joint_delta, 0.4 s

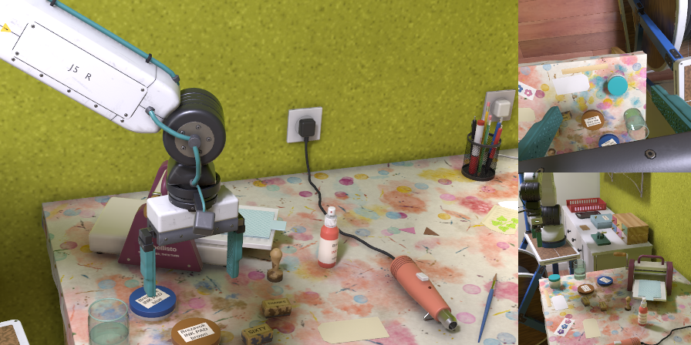R joints 111 3 119 0 58 -111, 71 -449 283, 0 0 -100, 0 100 0, 110. Camera -838 -72 945, 79 -41 -45, -44 -90 5

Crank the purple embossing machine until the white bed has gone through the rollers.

R487497505505497520460
